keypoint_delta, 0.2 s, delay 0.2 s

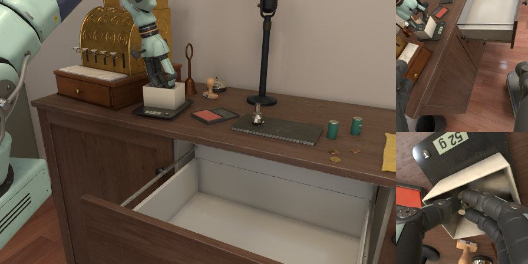R -103 317 1120, 26 96 0, -61 16 78, 2, tips 0 -13 176, 15 9 177, -15 15 178. L -591 105 869, 75 65 13, -10 30 -95, 152, tips 0 92 177, 15 -91 178, -15 -91 178. Camera 645, 0 39 92, 100 0 0

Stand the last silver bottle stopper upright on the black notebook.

R502441499496501503502499496t500503499i500500501m500498499 L500500500
